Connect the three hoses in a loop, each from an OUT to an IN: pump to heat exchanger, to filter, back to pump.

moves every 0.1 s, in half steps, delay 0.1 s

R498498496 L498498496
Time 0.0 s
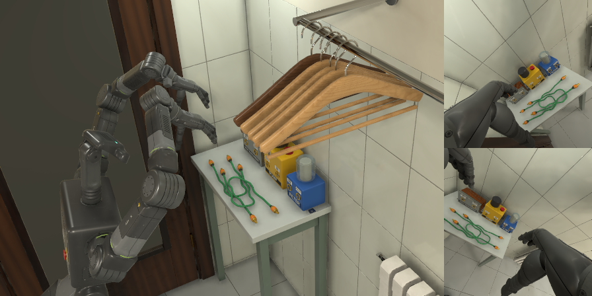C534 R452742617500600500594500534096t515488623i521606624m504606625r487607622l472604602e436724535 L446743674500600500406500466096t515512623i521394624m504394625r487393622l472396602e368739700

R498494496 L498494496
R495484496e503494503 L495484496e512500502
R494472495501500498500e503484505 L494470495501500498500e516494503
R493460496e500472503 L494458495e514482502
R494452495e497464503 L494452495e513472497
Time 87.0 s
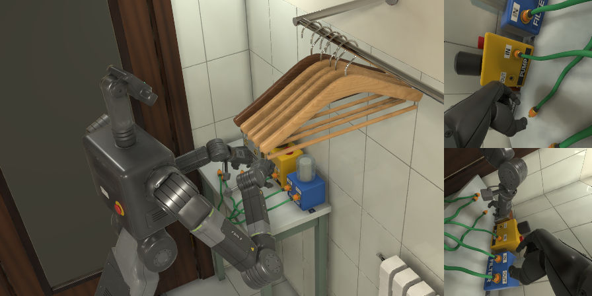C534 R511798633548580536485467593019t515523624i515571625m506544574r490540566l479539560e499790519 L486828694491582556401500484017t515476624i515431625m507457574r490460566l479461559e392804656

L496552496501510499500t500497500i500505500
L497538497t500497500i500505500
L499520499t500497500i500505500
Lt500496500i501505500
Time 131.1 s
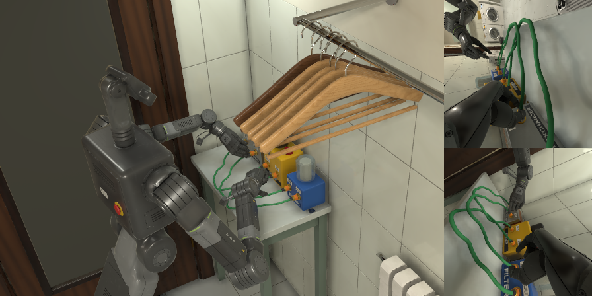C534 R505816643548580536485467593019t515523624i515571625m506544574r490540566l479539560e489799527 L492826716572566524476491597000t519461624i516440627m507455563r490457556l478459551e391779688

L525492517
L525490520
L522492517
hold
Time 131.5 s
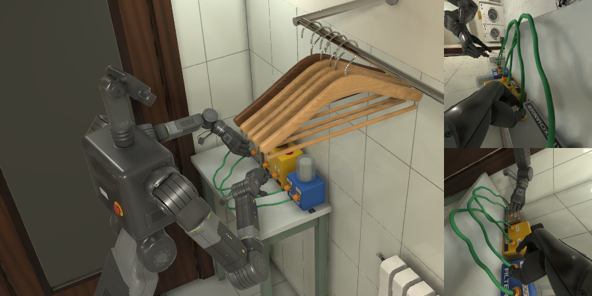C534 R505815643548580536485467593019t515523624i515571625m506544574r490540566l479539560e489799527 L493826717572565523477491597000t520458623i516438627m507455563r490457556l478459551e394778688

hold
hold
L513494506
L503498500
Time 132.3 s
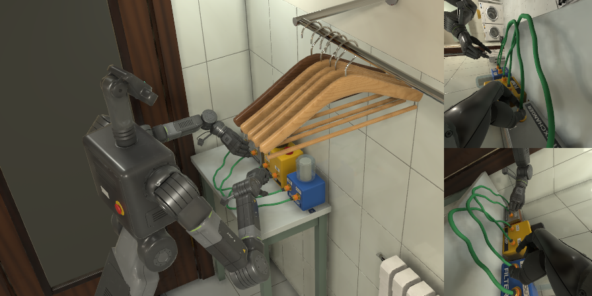C534 R506816643548580536485467593019t515523624i515571625m506544574r490540566l479539560e490799527 L493826717573564525475491597000t519460624i515439626m507455563r490457556l478459551e391780688

L495498493t498489496i503518494
Lt498487495i503520493
Lt499485495i504521493
R496488496 L497498497t498487496i503518494m500500501r500500501
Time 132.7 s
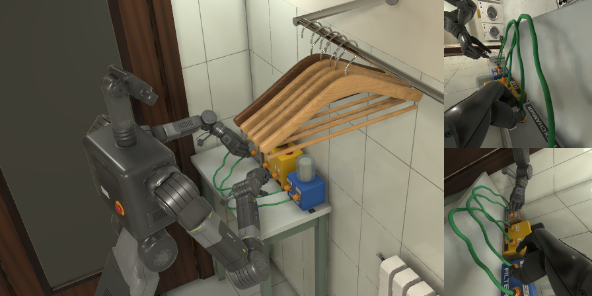C534 R506816643548580536485467593019t515523624i515571625m506544574r490540566l479539560e489799527 L493826716573564525475491596000t518461624i515440626m507455563r490457556l478459551e391780688

R488472492 L499498499t497499498i501506497m500500502r500502504l500501501
R478448488 Lt496513500i499492499m500501506r500503508l501502506
R468428485 L499496499t497518500i500487499m500501510r500501505l501502507
R467422483 L496488496t498519500i500486499r500500503l500501506
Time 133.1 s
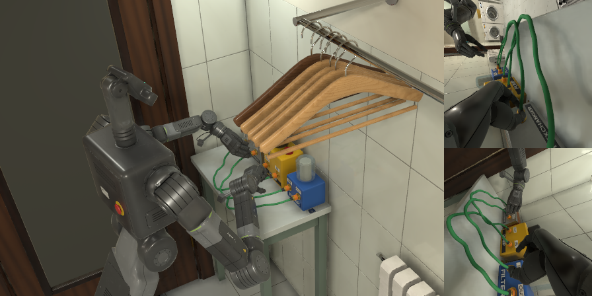C534 R503810642548580536485467593019t515523624i515571625m506544574r490540566l479539560e490798527 L493826716573564525475491596006t516467624i515437626m507456567r490460562l479460555e391780687

R468430485 L490476493t500509500i500492500r500500502
R477448487 L479460487r500500502l500500502e463488515
R482462490 L468442482m500500501r500500502
R490478493 L452428476t500499500i500501500r500500502
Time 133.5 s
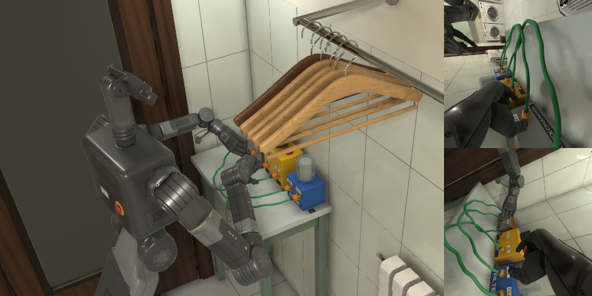C534 R498798639548580536485467593019t515523624i515571625m506544574r490540566l479539560e491797529 L490821715573564525475491596024t515480624i515426626m507456573r490459564l478461559e387779689

R496488496 L433418467
L423418463
L423424460
L434436465
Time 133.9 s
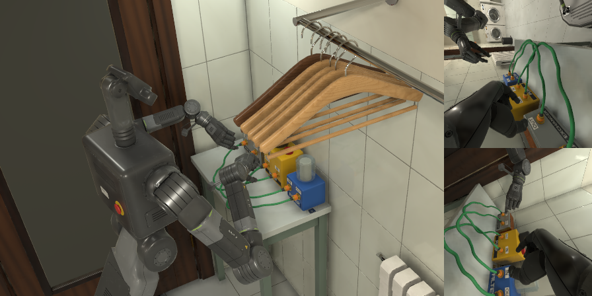C534 R497795639548580536485467593019t515523624i515571625m506544574r490540566l479539560e492797530 L477806709573564525475490596023t515479624i515427625m507456574r490459566l479461560e371774692

L446448470
L461462478
L474474484e469474504
L485484492
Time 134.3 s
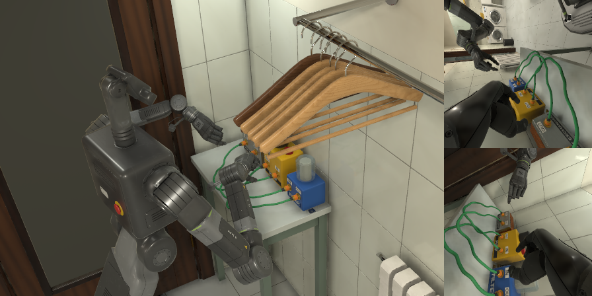C534 R497795639548580536485467593019t515523624i515571625m506544574r490540566l479539560e492797530 L467797704573564525475491596023t515479624i515427625m507456574r490459566l479461560e357768693

hold
L500496497
hold
hold
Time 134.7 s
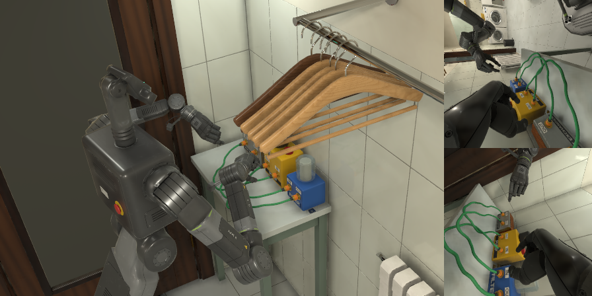C534 R497795639548580536485467593019t515523624i515571625m506544574r490540566l479539560e492797530 L466796704573564525475491596023t515479624i515427625m507456574r490459566l479461560e355766694

hold
hold
hold
hold
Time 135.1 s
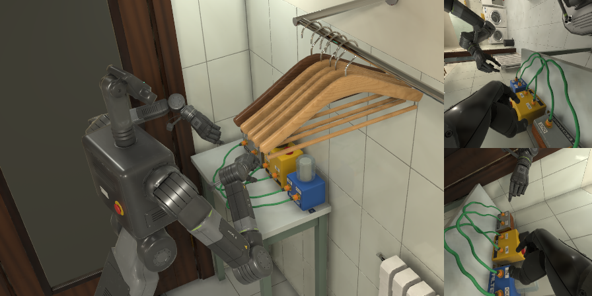C534 R497796639548580536485467593019t515523624i515571625m506544574r490540566l479539560e492797530 L466796704573564525475491596023t515479624i515427625m507456574r490459566l479461560e355766694

L501498499
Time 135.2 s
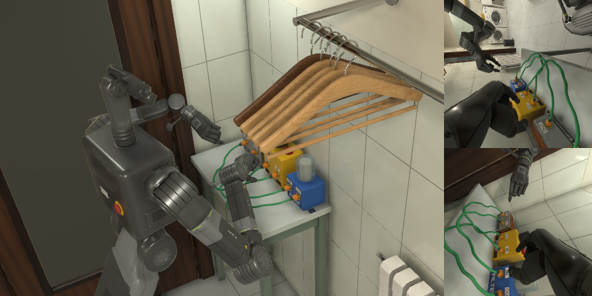C534 R497796639548580536485467593019t515523624i515571625m506544574r490540566l479539560e492797530 L466796704573564525475491596023t515479624i515427625m507456574r490459566l479461560e355766694

hold
hold
hold
L501498499
done
